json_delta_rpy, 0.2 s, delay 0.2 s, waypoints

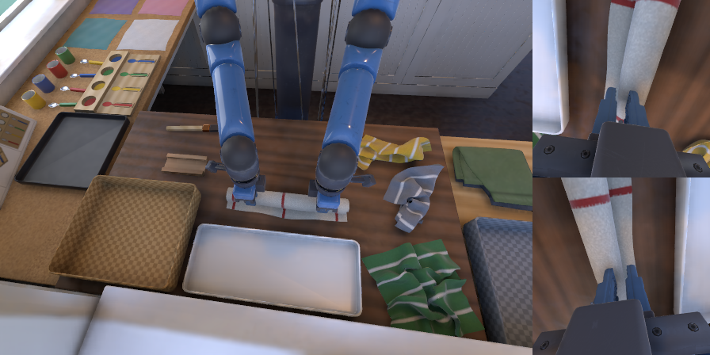R 565 -74 872, 0 0 -100, 100 -1 0, 16. L 566 126 872, -1 0 -100, -100 1 1, 16. Base. Camera 858 51 1540, -47 -12 -87, -13 99 -6

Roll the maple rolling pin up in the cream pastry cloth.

{"right": {"position": {"x": 24.7, "y": 0.7, "z": -4.2}, "rotation": {"roll": 0.4, "pitch": 0.0, "yaw": 0.2}}, "left": {"position": {"x": 23.9, "y": 0.6, "z": -4.6}, "rotation": {"roll": 0.3, "pitch": -0.6, "yaw": 0.2}}, "base": {"forward": 0.5, "left": -0.1, "turn_left": 0.0}}
